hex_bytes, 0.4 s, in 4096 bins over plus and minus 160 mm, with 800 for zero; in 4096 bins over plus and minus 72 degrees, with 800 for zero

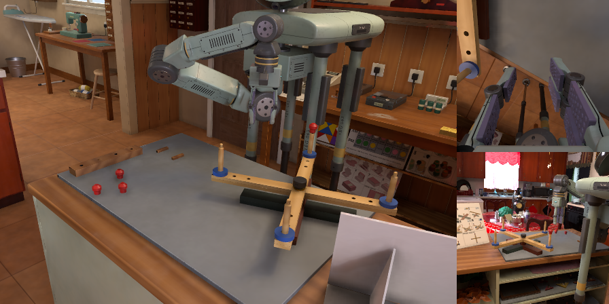R 112 350 1036, 1 100 0, -99 1 17, 43. Base. Camera 556, 2 41 91, 100 -4 0

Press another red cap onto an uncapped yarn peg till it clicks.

92FC63902800800800A3C800800800
